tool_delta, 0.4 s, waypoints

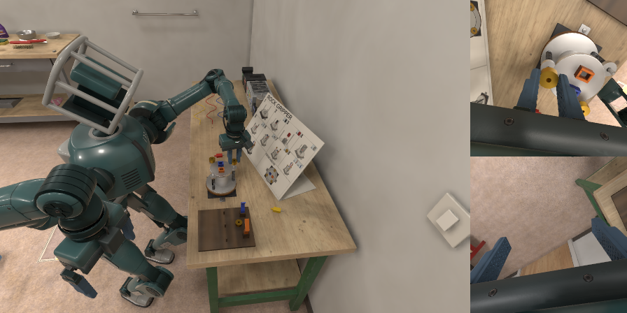R -230 488 237, 0 100 0, 29 0 96, 110. L 15 665 739, 0 100 0, -94 0 -34, 23. Base. Camera 820, 2 66 75, 100 -3 0

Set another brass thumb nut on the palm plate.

R500500500 L500500510500500501490 B500500500
